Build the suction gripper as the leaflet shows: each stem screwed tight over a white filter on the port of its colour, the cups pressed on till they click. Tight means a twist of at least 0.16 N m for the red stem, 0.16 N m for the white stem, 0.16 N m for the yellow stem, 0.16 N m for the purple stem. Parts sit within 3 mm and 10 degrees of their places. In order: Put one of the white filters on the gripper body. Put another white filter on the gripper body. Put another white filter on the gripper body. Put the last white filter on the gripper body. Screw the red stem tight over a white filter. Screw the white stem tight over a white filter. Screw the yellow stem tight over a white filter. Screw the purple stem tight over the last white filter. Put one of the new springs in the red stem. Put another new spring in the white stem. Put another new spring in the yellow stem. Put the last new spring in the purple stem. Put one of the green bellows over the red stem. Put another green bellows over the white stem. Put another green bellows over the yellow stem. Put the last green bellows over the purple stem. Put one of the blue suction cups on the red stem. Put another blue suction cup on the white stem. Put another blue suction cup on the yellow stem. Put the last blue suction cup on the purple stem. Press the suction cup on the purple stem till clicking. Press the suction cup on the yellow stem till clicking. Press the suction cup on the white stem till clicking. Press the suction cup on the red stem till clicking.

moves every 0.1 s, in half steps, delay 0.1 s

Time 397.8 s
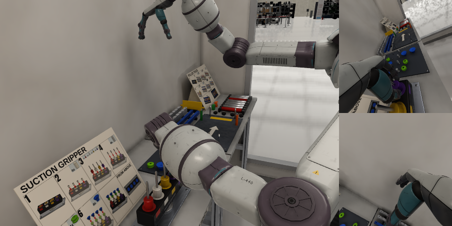C521 R486521558500600501409500541119t521486652i530630654m506630655e586546576 L500637464500600500506500400026t521465653i534419654m509420655e560587342

L503500499500422500500i500498500
L502500501500420500500t502500499i500499500m500498499
L499498502499420502500t501500499i500501500
L497498501498420504500i500502500m500500499
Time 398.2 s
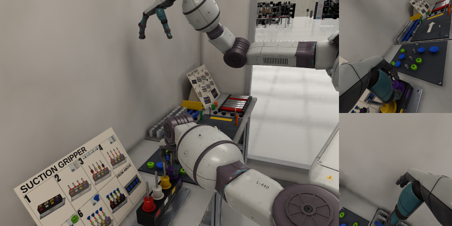C521 R486521557500600501409500541119t521486652i530630654m506630655e586547576 L501637464501600500551500414028t522465653i534417654m509417655e563588339

L500500500498414504500i500502500m500501500
L499498502498406504500
L499498502498398504500i500501500
L497498501496390503500
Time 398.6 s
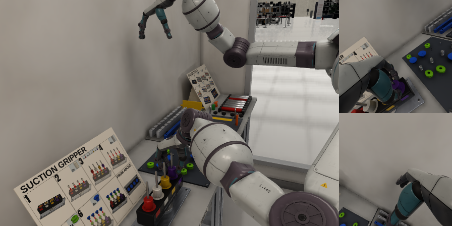C521 R486521557500600501409500541119t521486652i530630654m506630655e586546576 L501637464501600500591499459028t523466652i534418654m509417654e564597344

L497498501496400503500t499499501i500498501m501502501
L498498504496422503500t499498501m501504501
L499496502495450502500t499502500m500505500
L500498500495474502500t500496499i499503499m500503499
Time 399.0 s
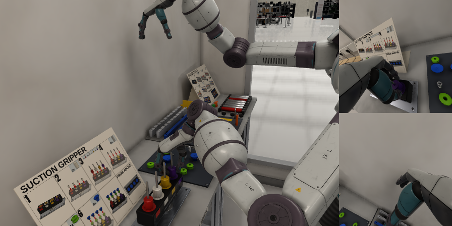C521 R486521558500600501409500541119t521486652i530630654m506630655e586546576 L501637464501600502597499525028t522466653i534417655m509419655e561611363

L498498499496498503500t501485496i499509498m499507496e495492502
L500498500499524502500t502474492i498513496m499511494
L498498499500554500500t502475492i499511497m499512495
L499500497502584501500t502474492i498511497
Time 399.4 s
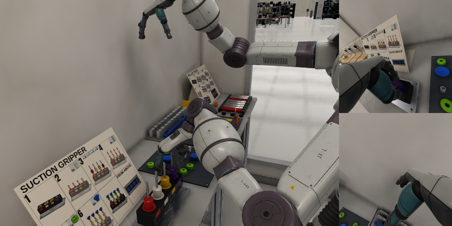C521 R486521558500600501409500540119t521486652i530630654m506630655e586546576 L501637464500600499597500523022t522463652i533420654m508421654e560609361

L499498497502602501500t503474491m500512495e522424391
L499498497504606500500
L499498497505600498500i499512496
L498498499505590498500
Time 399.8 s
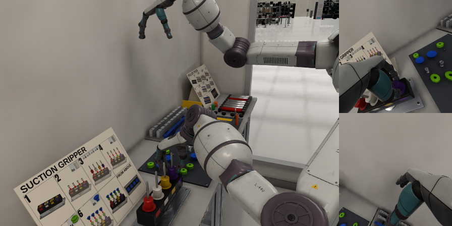C521 R486520557500600501409500540119t521486652i530630654m506630655e586546576 L501637464500600498592499462022t522463652i533420654m509421654e563598346

L498498499504582500500e498442463
L500498500504578500500
L500498500505576498500
L500498500504576497500
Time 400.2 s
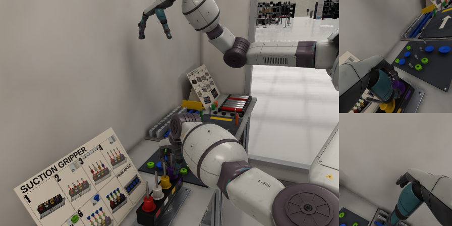C521 R486521558500600501409500541119t521486652i530630654m506630655e586546576 L501637463499600499553500415021t522463652i534420654m509421654e563586338

L500498500501574498500t501486496i499506498m500507497
L501498503501570498500t500499500i500501500m500501500
L501498503501546498500t500501500i500499500m500499500
L502498501501498498500
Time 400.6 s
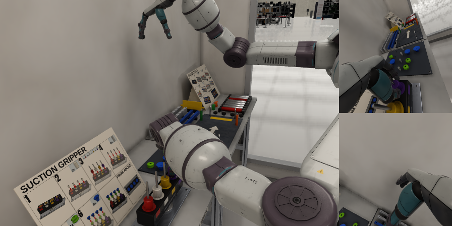C521 R486521558500600501409500541119t521486652i530630654m506630655e586546576 L501637463499600500502500400023t521463653i534420654m509420654e559586343

L502498501500456500500t500500499i500499500m500499500
L503498499500434500500i500498500m500499500
L501500498500426500500t501500500i500499500m500499500
L500500500499424502500e520508483
